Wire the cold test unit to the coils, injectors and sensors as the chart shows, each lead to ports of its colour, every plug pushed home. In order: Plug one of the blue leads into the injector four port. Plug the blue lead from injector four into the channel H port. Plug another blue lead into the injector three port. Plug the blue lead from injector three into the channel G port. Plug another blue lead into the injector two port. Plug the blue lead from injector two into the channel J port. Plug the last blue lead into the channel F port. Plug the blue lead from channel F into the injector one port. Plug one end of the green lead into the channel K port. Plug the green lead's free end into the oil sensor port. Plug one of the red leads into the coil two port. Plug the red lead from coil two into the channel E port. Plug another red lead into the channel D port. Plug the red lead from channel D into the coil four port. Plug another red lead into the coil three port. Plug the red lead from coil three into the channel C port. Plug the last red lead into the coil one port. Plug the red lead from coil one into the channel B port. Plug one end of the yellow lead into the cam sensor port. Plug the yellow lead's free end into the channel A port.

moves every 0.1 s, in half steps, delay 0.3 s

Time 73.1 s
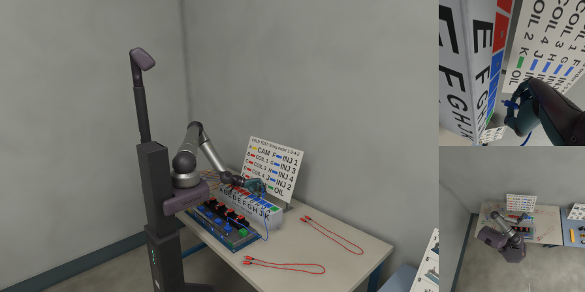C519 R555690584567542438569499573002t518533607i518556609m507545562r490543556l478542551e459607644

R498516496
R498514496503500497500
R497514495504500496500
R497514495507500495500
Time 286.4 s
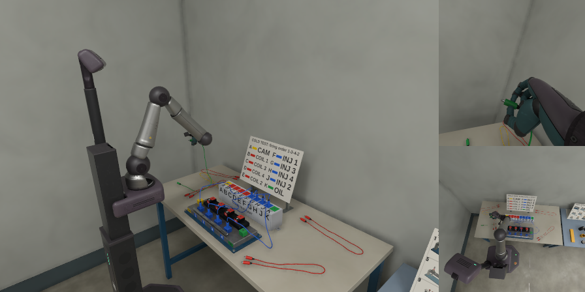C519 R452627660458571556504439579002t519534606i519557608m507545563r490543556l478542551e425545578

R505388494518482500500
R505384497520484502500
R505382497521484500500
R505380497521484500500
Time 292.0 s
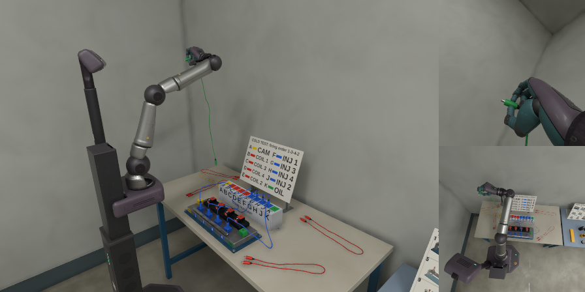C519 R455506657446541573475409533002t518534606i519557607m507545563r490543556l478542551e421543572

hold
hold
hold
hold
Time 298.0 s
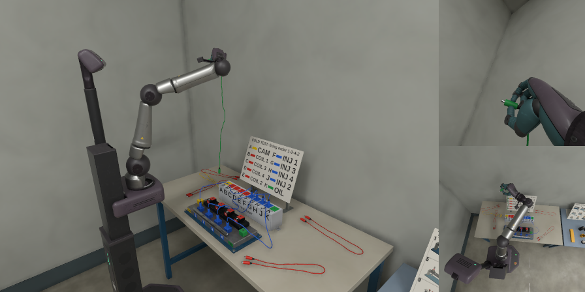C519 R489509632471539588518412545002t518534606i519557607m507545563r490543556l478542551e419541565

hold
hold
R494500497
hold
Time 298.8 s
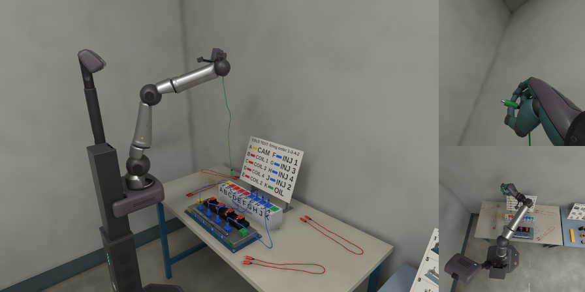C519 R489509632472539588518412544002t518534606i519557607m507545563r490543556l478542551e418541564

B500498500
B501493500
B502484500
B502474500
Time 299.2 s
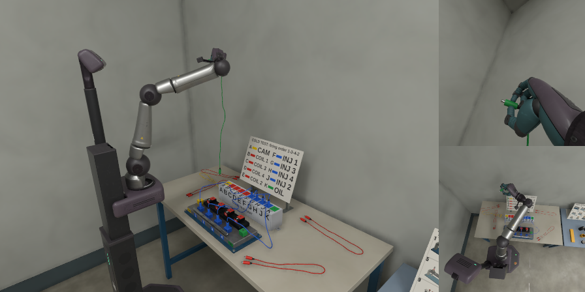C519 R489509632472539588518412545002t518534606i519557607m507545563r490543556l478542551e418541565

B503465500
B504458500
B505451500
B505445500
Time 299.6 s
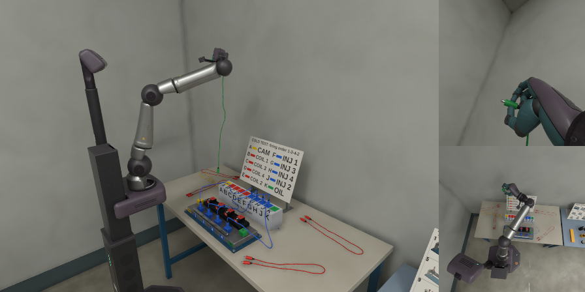C519 R494509626472539588518412545002t518534606i519557607m507545563r490543556l478542551e426541557

B505440500
B505436500
B506433500
B506431500
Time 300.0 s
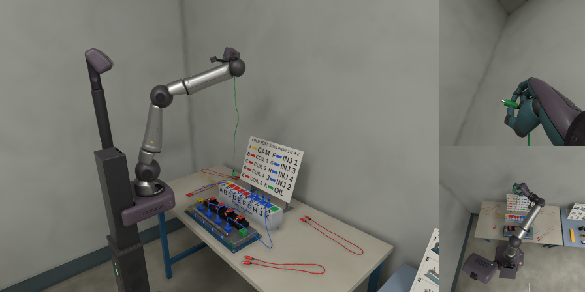C519 R509509610472539588518412545002t518534606i519557607m507545563r490543556l478542551e441541539

B506431500
B506432500
B506434500
B505437500
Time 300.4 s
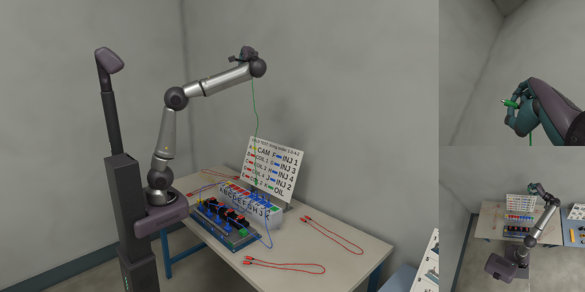C519 R529509588472539588518412545002t518534606i519557607m507545563r490543556l478542551e461541517

B505442500
B505447500
B504454500
B503461500
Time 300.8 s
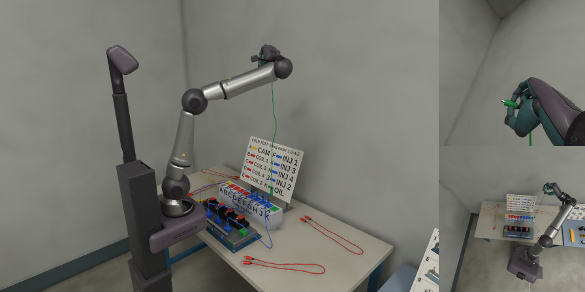C519 R546509569472539588518412544002t518534606i519557607m507545563r490543556l478542551e476541501

B503469500
B502478500
B501488500
hold
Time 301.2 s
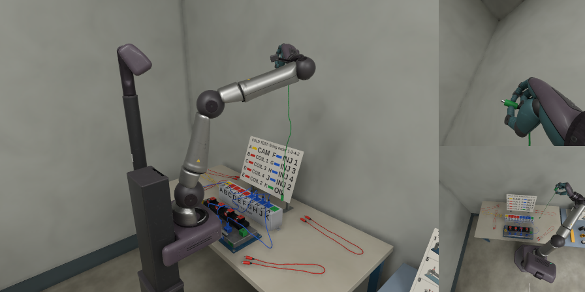C519 R561509552472539588518412544002t518534606i519557607m507545563r490543556l478542551e492541484

hold
hold
hold
hold
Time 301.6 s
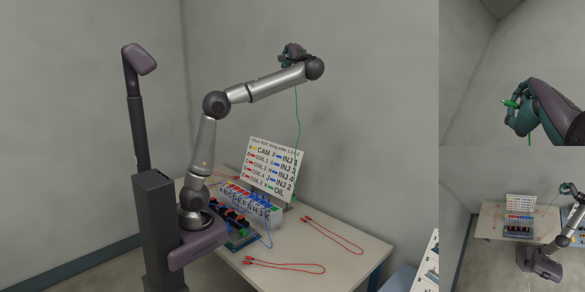C519 R564509549472539588518412544002t518534606i519557607m507545563r490543556l478542551e494541481

hold
hold
hold
hold
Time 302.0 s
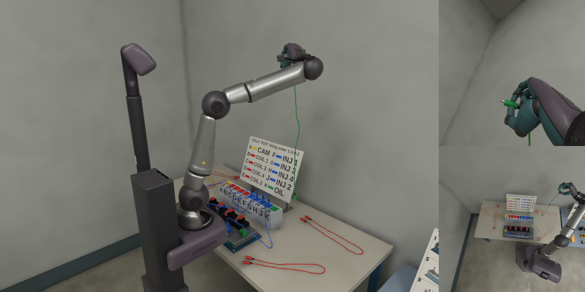C519 R564509549472539588518412545002t518534606i519557607m507545563r490543556l478542551e494541482

R498500496
R501500493500502500500
R504502493
R505502491500504503500
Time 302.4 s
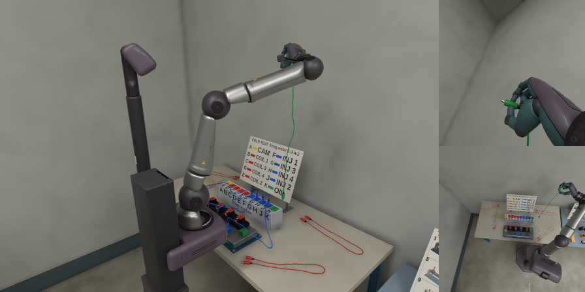C519 R564509549472539588518412545002t518534606i519557607m507545563r490543556l478542551e494541482

R505502491
R508504488500504503500
R509504487500504503500
R510506485500506503500
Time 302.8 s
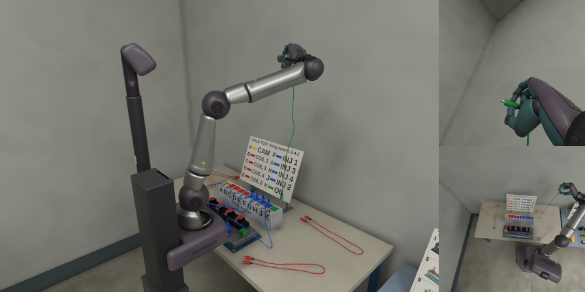C519 R565509548473539588520413544002t518534606i519557607m507545563r490543556l478542551e494541481

R513506485500506503500
R515508484499508504500
R517508481499508504500
R519510479500508506500
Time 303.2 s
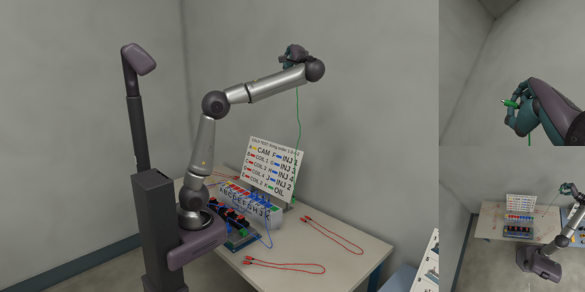C519 R567510547474538589522413544002t518534606i519557607m507545563r490543556l478542551e494541481

R520510478500508506500
R523512477500510506500
R524512476500510506500
R525514474500512506500
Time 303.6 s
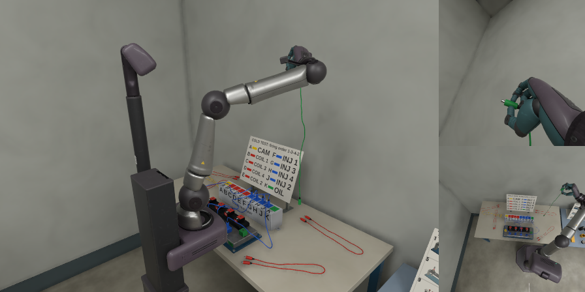C519 R570511544477538590526414543002t518534606i519557607m507545563r490543556l478542551e494541481

R525514474499512507500
R525514474499512507500
R525514474500512508500
R527514473502512507500
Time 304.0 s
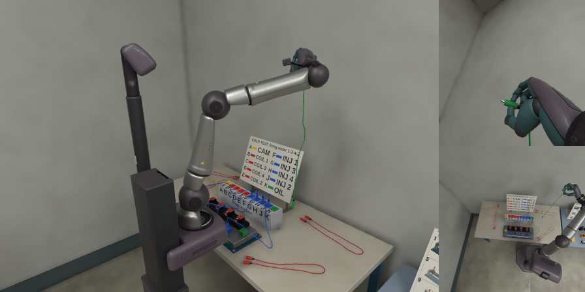C519 R574514541480537591531414541002t518534606i519557607m507545563r490543556l478542551e494541480

R527516473502512507500
R527514473502512507500
R527514473502512507500
R528514474502512507500
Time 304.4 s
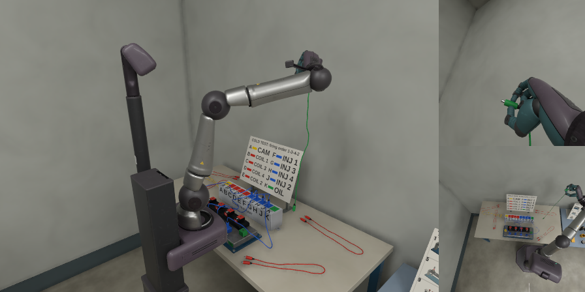C519 R580516537485536592538416539002t518534606i519557607m507545563r490543556l478542551e494541480

R528514474502512507500
R528514474500512506500
R525514474500510506500
R525516474502510507500
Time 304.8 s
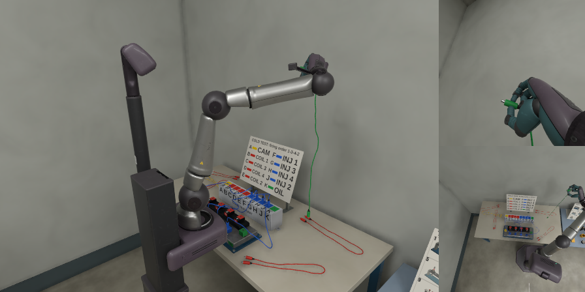C519 R585519533490534593544417535002t518534606i519557607m507545563r490543556l478542551e494541479

R525516474502512507500
R524514476502512507500
R523512477502510507500
R521510479502510507500
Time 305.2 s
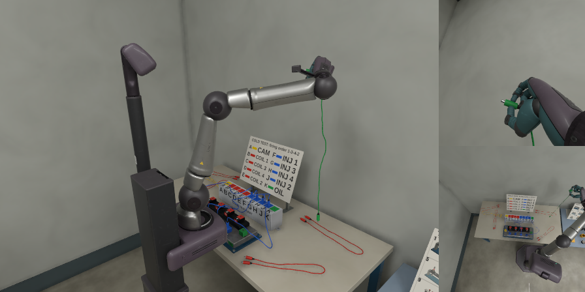C519 R590521529494533594549419532002t518534606i519557607m507545563r490543556l478542551e495541479

R520510480502508504500
R516510482502508504500t502508496
R515508484502508504500
R513508485
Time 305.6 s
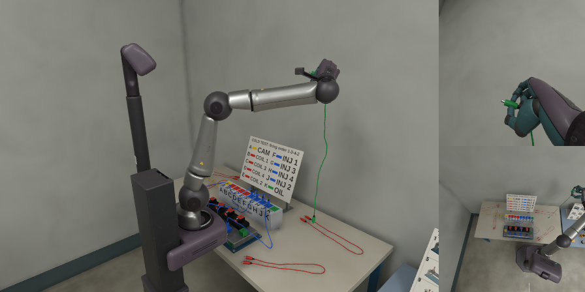C519 R594524526499532595554421528002t518534606i519557607m507545563r490543556l478542551e496541479

R512506487500506503500
R511506488500506503500
R508504488
R505504491501504501500
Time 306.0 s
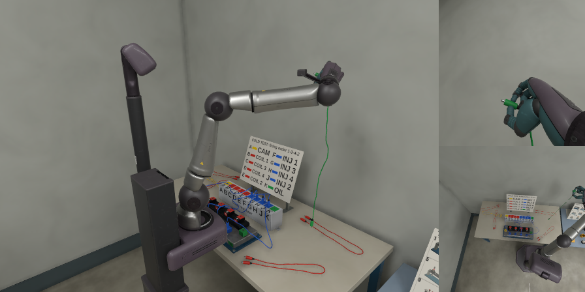C519 R597525523502532595557422525002t519534606i519557607m507545563r490543556l478542551e497542478

R504502493
R503502494501502501500
hold
hold
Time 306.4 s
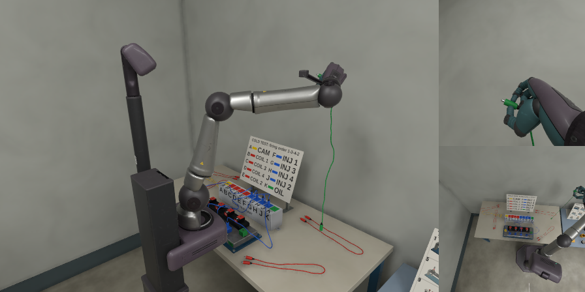C519 R599526522504531595558422523002t519534606i519557607m507545563r490543556l478542551e497542478

hold
R497498497
hold
hold
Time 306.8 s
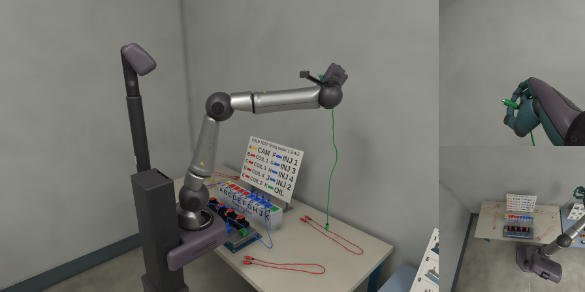C519 R599527522504531595559422523002t519534606i519557607m507545563r490543556l478542551e497542478

hold
R496500499
R496502499
R496506502500500497500
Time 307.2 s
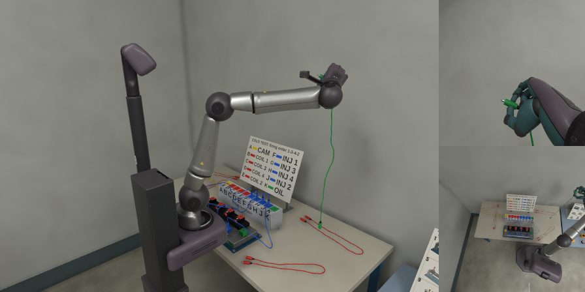C519 R600526521504531595559422523002t519534606i519557607m507545563r490543556l478542551e497542478

R495510503498500496500
R493514505497500495500
R493518505497502495500
R493524505497502495500t499508496
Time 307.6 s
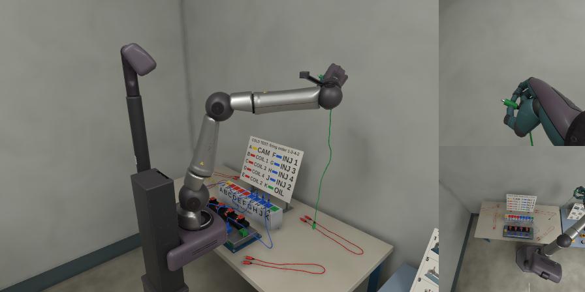C519 R599527522504531595559422523002t519534606i519557607m507545563r490543556l478542551e497542478

R492528506497502492500
R491532508497500492500
R491534510495500490500
R491540510495500488500
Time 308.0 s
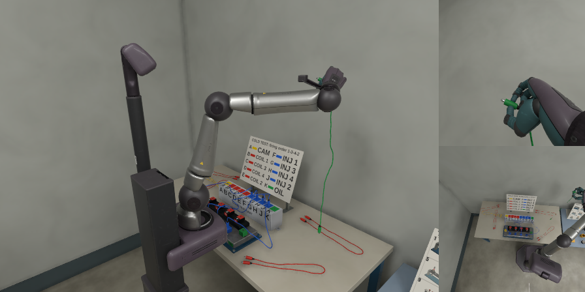C519 R599531523506532594556421523002t519534606i519557607m507545563r490543556l478542551e496541479

R491542513495502488500
R491548513495502488500
R490552515494502486500
R488556516495502485500
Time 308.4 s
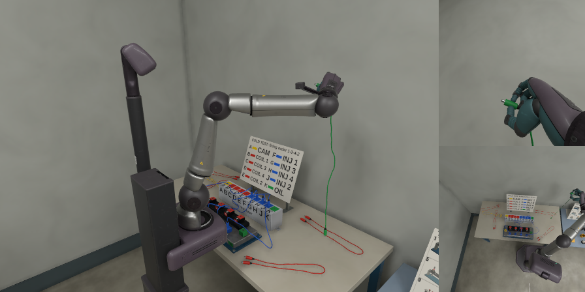C519 R598537524508534594552418525002t518534606i519557607m507545563r490543556l478542551e495541479

R488558516493502483500
R488558516493502483500
R488560516493502483500
R488560516495502485500
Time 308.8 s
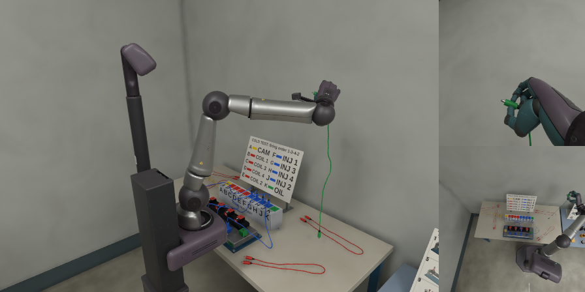C519 R597544527512536593547416527002t518534606i519557607m507545563r490543556l478542551e494541479

R487560518495504485500
R487560518493504483500
R486560519493504483500
R487560518493504483500
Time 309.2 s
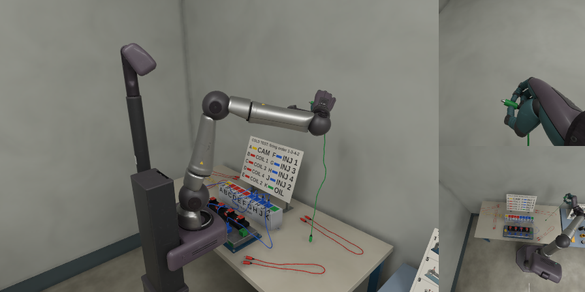C519 R596555530517538591538412529002t518534606i519557607m507545563r490543556l478542551e494541480

R487562518495504485500
R487562518495504485500
R485562516493504483500
R484562518491504484500
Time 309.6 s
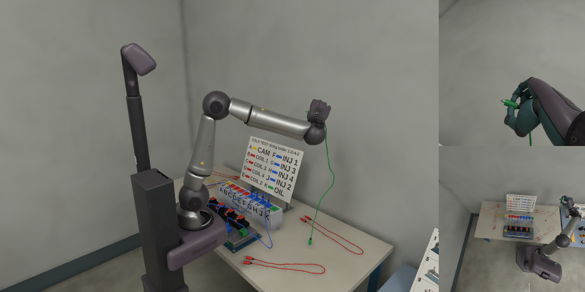C519 R594565533523539589531410531002t518534606i519557607m507545563r490543556l478542551e495541481

R481562518491502484500
R480564517491502484500
R477564517489500482500
R477566517486500482500
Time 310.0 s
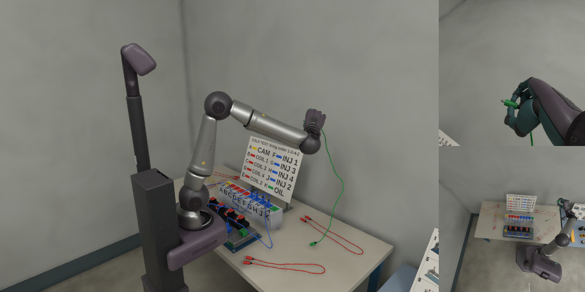C519 R593575536528540587524409534002t518534606i519557607m507545563r490543556l478542551e496542482

R474566517485498481500
R471568517483498480500
R470568516483496480500
R467568516482494478500
